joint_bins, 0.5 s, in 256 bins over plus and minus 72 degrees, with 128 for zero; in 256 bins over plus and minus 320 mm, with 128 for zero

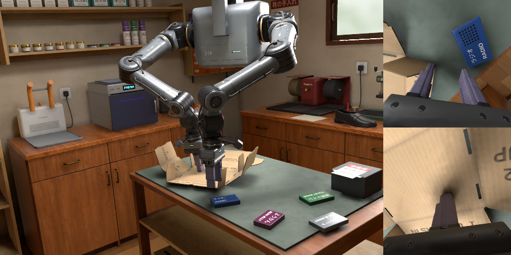R joints 69 18 -115 98 -52 -22 -6, 338 -26 854, 0 15 -99, -16 -98 -15, 0. L joints 72 16 -102 62 -67 -8 47, 544 127 896, 1 -1 -100, 100 2 1, 49. Torso joints 719. Base. Camera 1622 620 1359, -86 -45 -22, -45 89 -7

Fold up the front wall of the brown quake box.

128 128 128 128 128 128 128 0 128 142 133 163 120 117 148 135 128 128 128 128
